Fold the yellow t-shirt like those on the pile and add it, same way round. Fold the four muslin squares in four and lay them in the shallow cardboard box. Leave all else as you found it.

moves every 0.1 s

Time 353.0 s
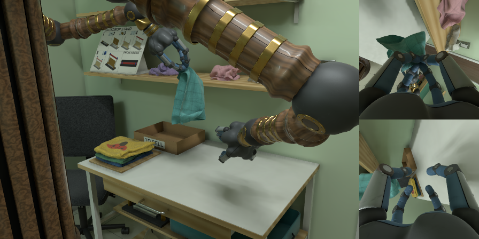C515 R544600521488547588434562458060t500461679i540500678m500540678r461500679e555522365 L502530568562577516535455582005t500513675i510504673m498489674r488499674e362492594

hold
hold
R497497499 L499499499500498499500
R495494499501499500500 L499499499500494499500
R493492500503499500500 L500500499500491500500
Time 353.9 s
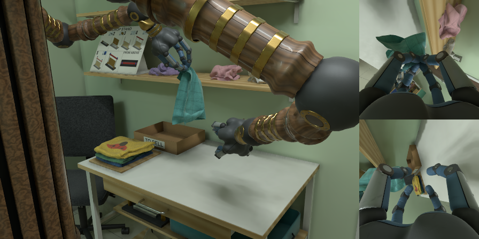C515 R540594521486540591434565461060t500461679i540500678m500540678r461500679e555520363 L503530568556576531512455588005t500513675i510504673m498489674r488499674e371495594

R491489500504499500500 L501499499500488500500
R491490500504499501500 L501499498500488500500
R492490500504499501500 L501499499501487500500
R492489500504499500500 L501500499501487500500
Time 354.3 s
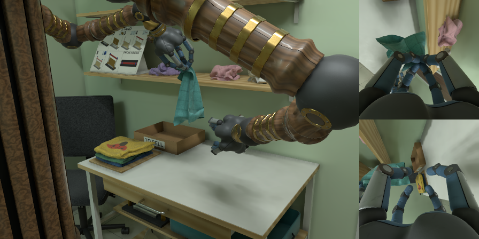C515 R536589521485535593434566464060t500461679i540500678m500540678r461500679e555519362 L504530569549576542495454589005t500513675i510504673m498489674r488499674e381496593

R491489499504499500500 L502499499500487500500
R491489499504499501500 L501499499500487500500
R491490500504499501500 L501499499500488500500
R492491500503499500500 L501499500500489501500
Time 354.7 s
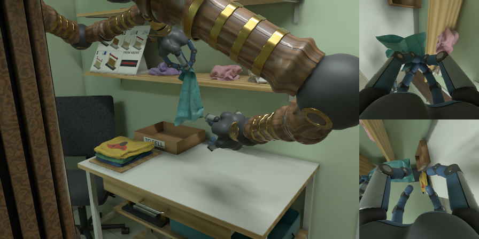C515 R533585521483529594434568467060t500461679i540500678m500540678r461500679e555519361 L505530569541577550478455587005t500513675i510504673m498489674r488499674e391497592

R493492500503499500500e504496503 L500499500501490501500
R494493500e505496504 L500499499501492500500e515494498
R495495500501500500500 L499500499500495500500e509490501
R497497500501500500500 L498500500500498500500e504492501
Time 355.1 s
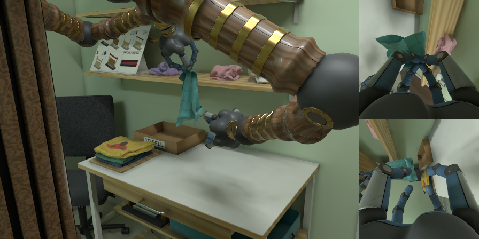C515 R531583521482527595434568469060t500461679i540500678m500540678r461500679e554518360 L506530569535577554470454584005t500513675i510504673m498489674r488499674e398495591

L498499500
hold
hold
hold
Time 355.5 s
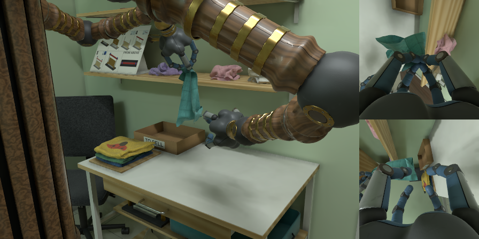C515 R531583521482526595434568469060t500461679i540500678m500540678r461500679e555518361 L506530569535576554470454584005t500513675i510504673m498489674r488499674e398494591

hold
hold
hold
hold
R492499504500502500500
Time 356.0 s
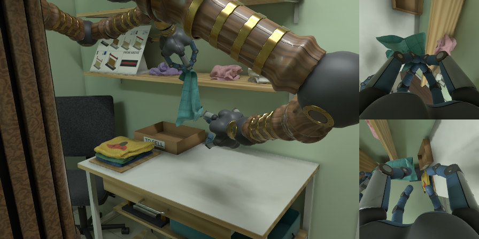C515 R531583521482526595434568469060t500461679i540500678m500540678r461500679e555518361 L506530569535576554470454584005t500513675i510504673m498489674r488499674e398494591

R486500508499504500500i499500500m500499500
R483499510499506500500t500503499i496500499m500496499r504500499
R481498511499507500500t500501500i499500500m500499500r501500500e442554495
R481499512499507500500t500503499i498500499m500498499r503500499e444549502
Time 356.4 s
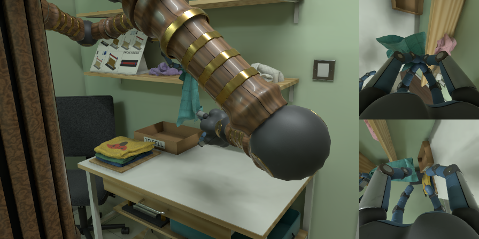C515 R525583525490527596431568473056t500462678i538500678m500538678r463500678e534538356 L506530569535576554470454584005t500513675i510504673m498489674r488499674e398494591

R482499512499506500500t500499501i500500501m500500501r499500501e451540507
R484500512499506500500e466528510
R484500511499506500500t500499501i501500501m500501501r499500501e482518511
R483500511499506500500i500500501m500499500e490514512
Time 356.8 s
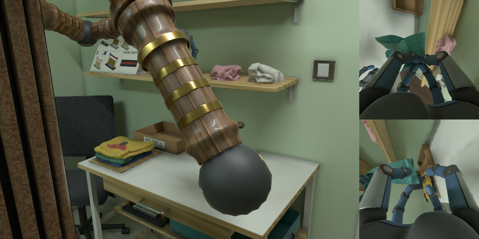C515 R518583530499529596429567479057t500461679i538500679m500538679r462500679e518552359 L505530569535577554470454584005t500513675i510504673m498489674r488499674e398494591

R481499512499506500500i499500500m500499500e491513514
R479498513499507500500t500501500r501500500e489514517
R477499515499508500500e486517520
R475500517498509500500i499500500r501500500e487518525
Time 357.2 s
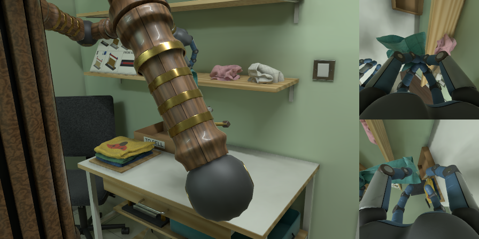C515 R510583536509530595427567486055t500462679i538500679m500537679r462500679e512558365 L506530569535576554470454584005t500513675i510504673m498489674r488499674e398494591

R473500518498510499500e492517530
R472499519499510499500t500501500r501500500e501514534
R473499519499510500500i499500500m500499500e503513538
R474499518499510500500e496514539
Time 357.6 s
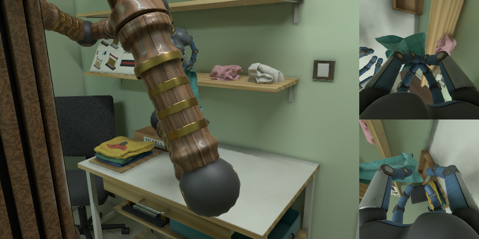C515 R499583544523532592426567496054t500463679i537500679m500537679r463500679e510565379 L505530569535576554470454584005t500513675i510504673m498489674r488499674e398494591

R476499516499509500500e489515536
R479499513498508500500t500501500i499500500m500499500r501500500e487513532
R483499510499506500500e489509525
R488499507499504500500e491506518
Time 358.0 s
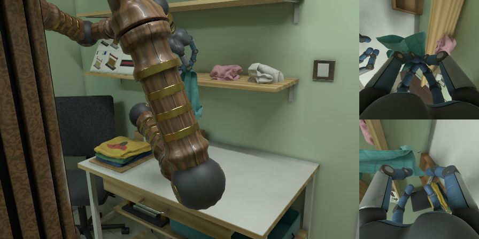C515 R490583550534534588426567504052t500464679i536500679m500536679r464500679e505570393 L505530569535576554470454584005t500513675i510504673m498489674r488499674e399494591

R494500503e495504510
hold
hold
hold
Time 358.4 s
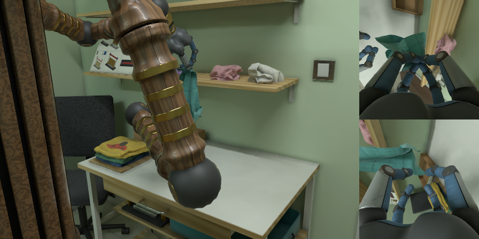C515 R489583551536534587426567504052t500464679i536500679m500536679r464500679e504571395 L505530569535576554470454584005t500513675i510504673m498489674r488499674e398494591

hold
hold
R500500499
hold
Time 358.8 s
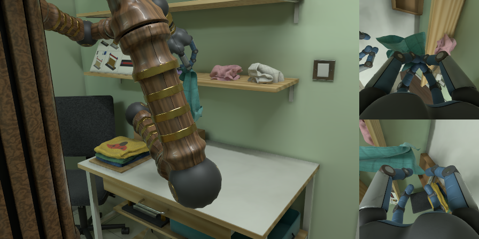C515 R489583551536534587426567504052t500464679i536500679m500536679r464500679e504571395 L505530569535576554470454584005t500513675i510504673m498489674r488499674e398494591

hold
hold
hold
hold
R502501504
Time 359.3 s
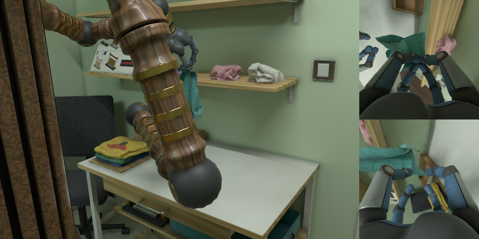C515 R489583552536534587426567504052t500464679i536500679m500536679r464500679e504571395 L505530569535576554470454584005t500513675i510504673m498489674r488499674e398494591

R504504510t500501500i499500500r501500500e501501510
R506506516m500499500e503501516
R507508520t500501500i498500500m500498500r502500500e502502520
R507508520i499500500e502502520
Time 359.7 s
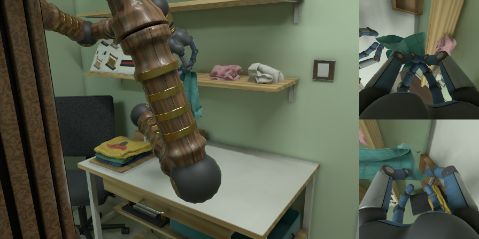C515 R492587560536534587425567504050t500465679i534500679m500535679r465500679e505571401 L505530569535576554470454584005t500513675i510504673m498489674r488499674e398494591

R506506517501500500500e502501517
R505504512e499501512
R503503508e496501508
R501501503e496501505
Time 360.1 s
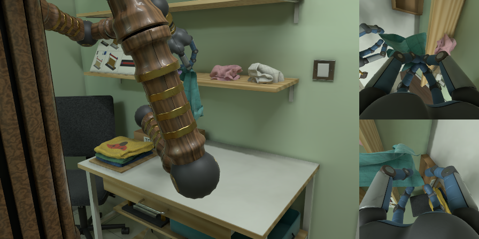C515 R494589565536534587425567505049t500465679i534500679m500534679r466500679e505572406 L505530569535576554470454584005t500513675i510504673m498489674r488499674e398494591

Re498501503
hold
R500499499t500501500i499500500r501500500
Rt500506497i493500497m500493497r507500497
Rt500503500i498500500m500498500r502500500
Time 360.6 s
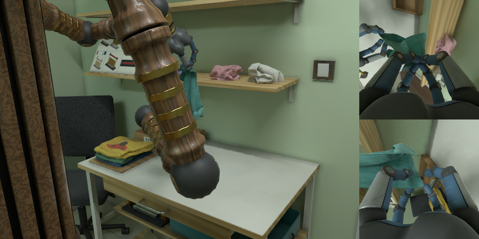C515 R494589565536534587425567505042t500469678i531500678m500531677r470500678e505572406 L505530569535576554470454584005t500513675i510504673m498489674r488499674e398494591

Rt500503499i496500499m500497499r504500499
Rt500506497i490500496m500491496r510500496
Rt500512494i482500491m500483492r518500491
Rt500516492i477500488m500477488r523500488
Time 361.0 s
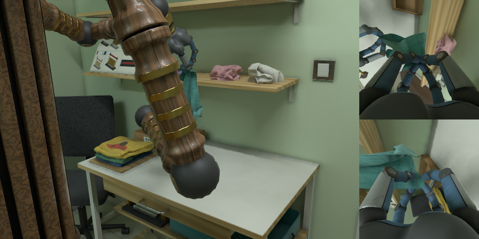C515 R494589565536534587425567505021t500478674i518500672m500519672r483500672e505572406 L505530569535576554470454584005t500513675i510504673m498489674r488499674e398494591

Rt500514493i480500489m500480489r519500489
Rt500511495i486500492m500485492r514500492
Rt500508497i487501493m501487493r513500493
Ri487502493m501487493
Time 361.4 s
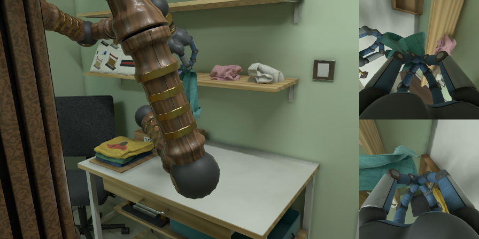C515 R494589565536534587425567505005t500486671i511498669m499512670r489501669e505572406 L505530569535576554470454584005t500513675i510504673m498489674r488499674e398494591

Rt500508496i486502492m501486492r514499492
Rt500509495i485502491m501485491r515499491
hold
Rt500510495m501484490r516499490
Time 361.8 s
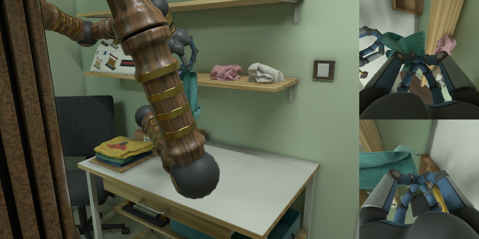C515 R494589565536534587425567505005t500487672i510497670m499511671r489501670e505572406 L505530569535576554470454584005t500513675i510504673m498489674r488499674e398494591

Ri484503490
Rr517499490
Rt500511493m501483489
Ri483502489r518499489
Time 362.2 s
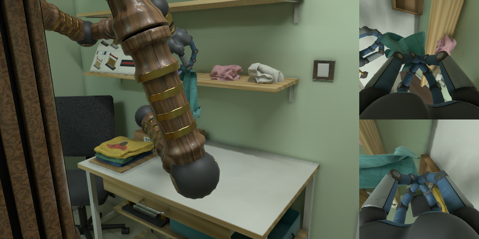C515 R494589565536534587425567505005t500487673i510498671m499511671r489501671e505572406 L505530569535576554470454584005t500513675i510504673m498489674r488499674e398494591

Rt500512493m501482488
hold
Ri483502488
Ri482502488m501481488r519499488
hold
Rt500513492
Rm501481487
R502497497499499500500i481503487r520499487 L496500501
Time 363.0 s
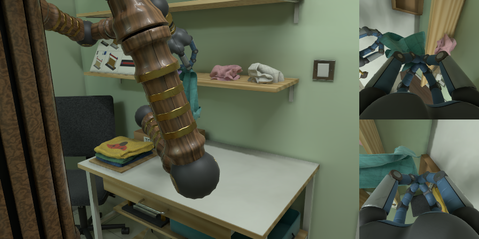C515 R494589565536534587425566504004t500487674i510497672m499511672r489501672e505572406 L505530569535576554470454584005t500513675i510504673m498489674r488499674e398494591

R508494492498497501500 L492502505500503500500
R515490487496493501500 L486505509501506499500
R521485483495490501500 L481508513501508499500
R523481482494488501500e555471484 L479511515501510499500
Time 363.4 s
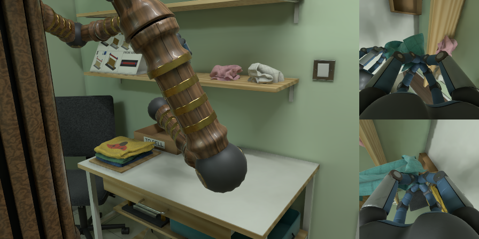C515 R501584559525540588425565492004t500487674i510497672m499511672r489501672e519566402 L499533574541576551478454586005t500513675i510504673m498489674r488499674e387495593

R523479482494487502500e558464486 L480511515501511499500
R521477483494487502500m501480486 L483512512500510499500
R520476485494488502500e558453493 L486512508500510499500
R518474486494489501500t500514491e550455495 L490514506501510499500
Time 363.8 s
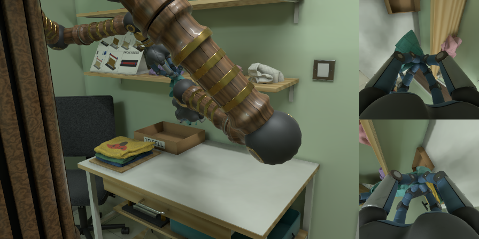C515 R510574553508549587427562472004t500487674i510497672m499511672r490501672e544548396 L492539579549574545491453588005t500513675i510504673m498489674r488499674e367497593

R516472487494490500500e546453498 L492516503501508499500
R515468488495492500500 L493517500501507498500
R514464489495492500500 L493519499501507498500
R513463490494493500500 L492521497501507498500
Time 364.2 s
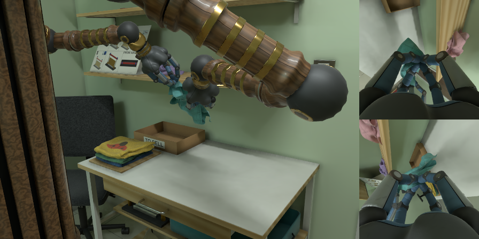C515 R517560548497556583431559458004t500487674i510497672m499511672r490501672e563526396 L490548579556572540500451587005t500513675i510504673m498489674r488499674e355500590

R512462491495493500500e535438505 L492521496501507498500
R510464492495493500500e530438505 L492519495501507498500
R508467493495493500500e525438507 L492517495501507498500
R505473496495494500500i481503486e520444508 L494513496501506498500
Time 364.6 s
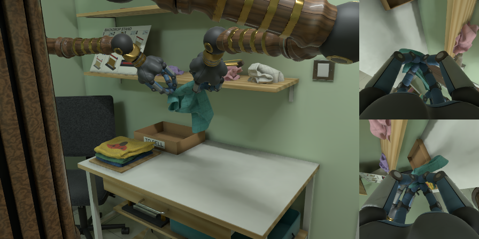C515 R521545544490562578436556447004t500487674i510497672m499511672r490501672e576499398 L487556577562570535508449586005t500513675i510504673m498489674r488499674e346504587

R503480498496495500500e513456509 L496509497501505499500
R501486499497496500500 L497506498500503499500
R500489499498498500500 L498504499500502499500
R500491499 L498502499t500485490i480496486m502522485r523501484
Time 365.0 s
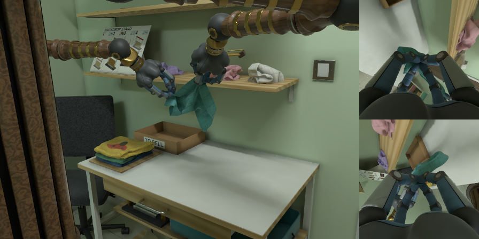C515 R521540544486566574439553441004t500487674i510497672m499511672r490501672e580485401 L487559577565569533511449585005t500514675i510504673m498489674r488499674e342505585

R499492499499500500500 L498502498500501499500t500486491i481496487m502521486r522501485
R499492499 L498502498501501499500t500489494i487496492m502516491r517501490
R498493500499499500500 L498501499501501499500t500492496i491497495m501511494r513501493
R498493500 L498501499500502499500t500494496i492497495m501509494r511501494
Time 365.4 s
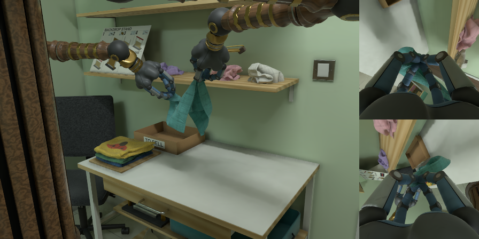C515 R521537544486567573439552440004t500487674i510497672m499511672r490501672e581480402 L486560576566568533512448585005t500514676i511503674m499489674r488499675e341506585

R498494500499499499500 L499501499500502499500t500499499i499497500m501502499r503501499
R498495500 L499500498t500507502i510497504m501491503r492501503
R498495500499500500500 L499500498501501499500t500510503i513497505m501487504r488501504
R498495500499500500500 L499501498t500510503i514497505m501486504r487501504
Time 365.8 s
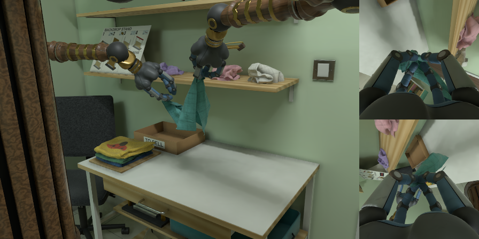C515 R520535545486568572440552439004t500487674i510497672m499511672r490501672e582477404 L486560576568567532513447584023t500522679i520501678m500480678r480500678e339506584

R498495500499499500500 L498501499500501499500t500507501i509499502m500491502r491500502
R499495500499499500500 L498501499500501499500t500504500i505500501m500495501r495500501
R498494500499499500500 L498501499501501499500t500504500i504500500m500496500r495500500
R497494501499500500500 L498501498501502499500t500504500i504500500m500496500r496500500
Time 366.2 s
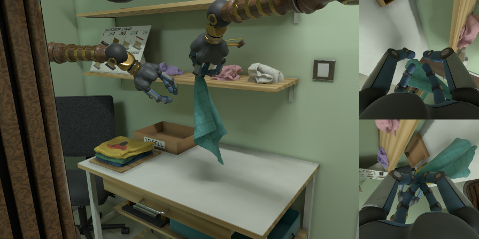C515 R520533545485569571441551438004t500487674i510497672m499511672r490501672e582473405 L486561576569565531514446583037t500528679i528500679m500472679r472500679e338507583

R498494501499500499500 L498502498t500504500i505500500m500495500r495500500
R498494500498499499500 L498503498500501499500t500504500i504500500r496500500
R498494500 L498503497500501499500t500504500i505500500m500495500r495500500
R497493501499500500500 L494504497501503497500t500504500i504500500m500496500r496500500
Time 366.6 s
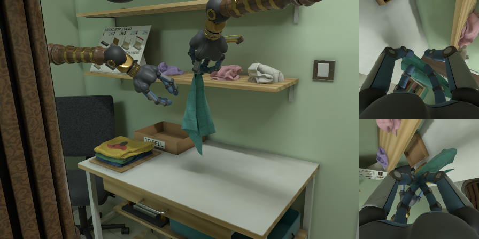C515 R519530546485571569441550436004t500487674i510497672m499511672r490501672e582469408 L485562575571564530515446583047t500534679i533500679m500467679r467500679e336507582

R497491500499500500500 L486507498502505495500t500503500i504500500m500496500r496500500
R496490501 L475511497502507493500t500504500i504500500m500496500r496500500
R495490502499500500500 L465514495502508493500
R495491502498500499500 L463516494502508493500t500504500i504500500m500496500r496500500
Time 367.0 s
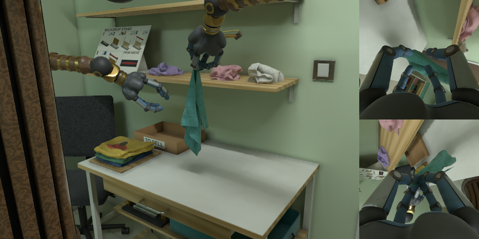C515 R518526547485572568442549435004t500487674i510497672m499511672r490501672e582465410 L474568573579556524518441579056t500538679i537500679m500463679r463500679e319509573

R496492502498500499500 L467519492502508492500t500502500
R496495502 L475520489501508492500
R496498502499500500500 L483520487501508491500
R497500502 L490520487501508490500
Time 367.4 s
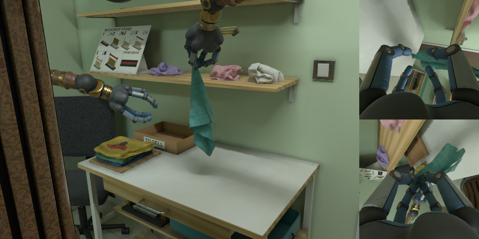C515 R516525548486574566442548434004t500487674i510497672m499511672r490501672e582462414 L464576568589544515518436575060t500539679i540500679m500460679r460500679e304513558

R497500502499500500500 L494518487501508491500
R497500501 L497515488501506493500
R497499500 L499511490501504495500
R498499499 L500506493500503497500
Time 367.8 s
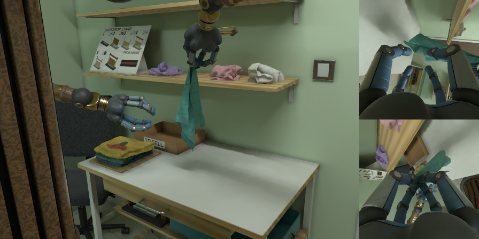C515 R515525549486574566442547434004t500487674i510497672m499511672r490501672e582462416 L464582563593534508518433572060t500539679i540500679m500460679r460500679e300521549

hold
L500500499
hold
hold
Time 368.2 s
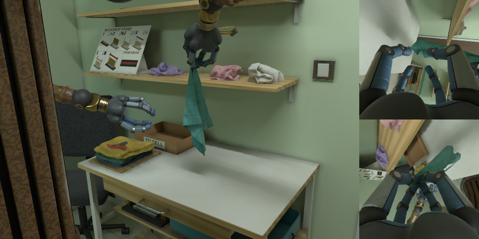C515 R515525549486574566442547434004t500487674i510497672m499511672r490501672e582462416 L464582563594534508518434572060t500539679i540500679m500460679r460500679e301521549

hold
hold
R499499498 L500499499
L501499499
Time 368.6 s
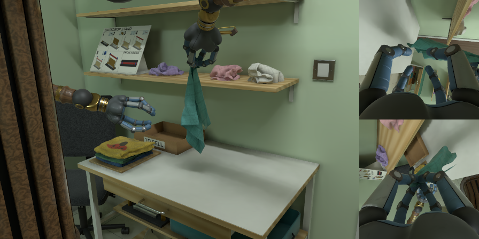C515 R515525549486574566442547434004t500487674i510497672m499511672r490501672e582462416 L464582563594534508518434572060t500539679i540500679m500460679r460500679e301521549

hold
hold
hold
hold
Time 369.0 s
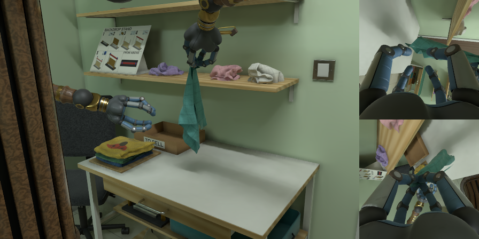C515 R515525549486574566442547434004t500487674i510497672m499511672r490501672e582462416 L464582563594534508518434572060t500539679i540500679m500460679r460500679e301521549

hold
hold
hold
hold
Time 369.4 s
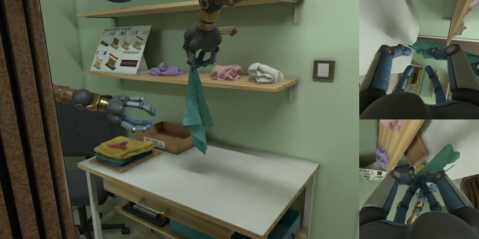C515 R515525549486574566442547434004t500487674i510497672m499511672r490501672e582462416 L464582563594534508518434572060t500539679i540500679m500460679r460500679e301521549

hold
hold
hold
hold
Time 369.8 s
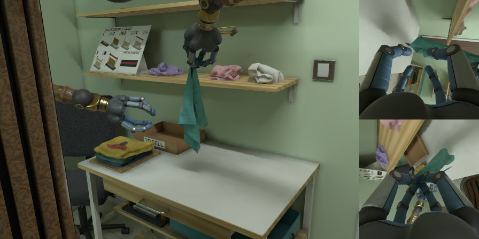C515 R515525549486574566442547434004t500487674i510497672m499511672r490501672e582462416 L464582563594534508518434572060t500539679i540500679m500460679r460500679e301521549

hold
hold
hold
hold
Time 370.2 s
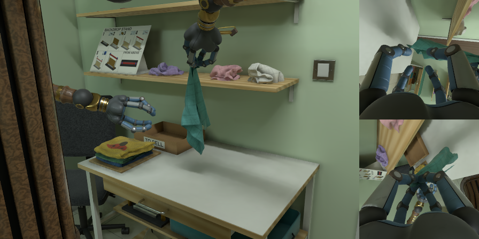C515 R515525549486574566442547434004t500487674i510497672m499511672r490501672e582462416 L464582563594534508518434572060t500539679i540500679m500460679r460500679e301521549

hold
hold
hold
hold
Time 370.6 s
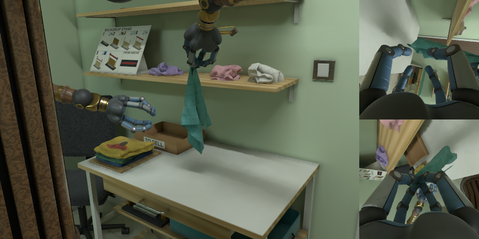C515 R515525549486574566442547434004t500487674i510497672m499511672r490501672e582462416 L464582563594534508518434572060t500539679i540500679m500460679r460500679e301521549

hold
hold
hold
hold
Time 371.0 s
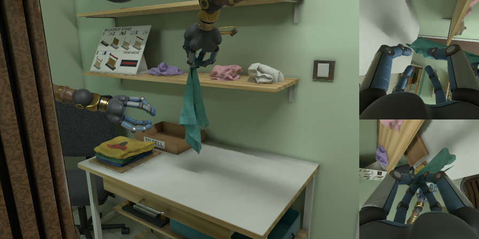C515 R515525549486574566442547434004t500487674i510497672m499511672r490501672e582462416 L464582563594534508518434572060t500539679i540500679m500460679r460500679e301521549

hold
hold
hold
hold
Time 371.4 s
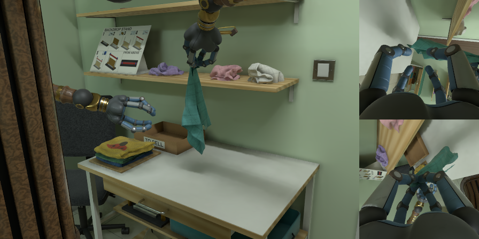C515 R515525549486574566442547434004t500487674i510497672m499511672r490501672e582462416 L464582563594534508518434572060t500539679i540500679m500460679r460500679e301521549

hold
hold
hold
hold
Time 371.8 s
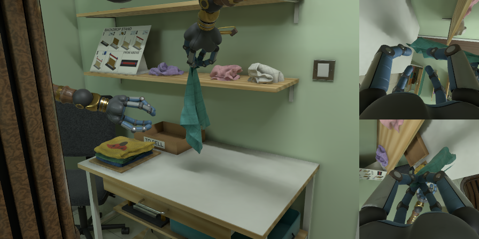C515 R515525549486574566442547434004t500487674i510497672m499511672r490501672e582462416 L464582563594534508518434572060t500539679i540500679m500460679r460500679e301521549

hold
hold
hold
hold
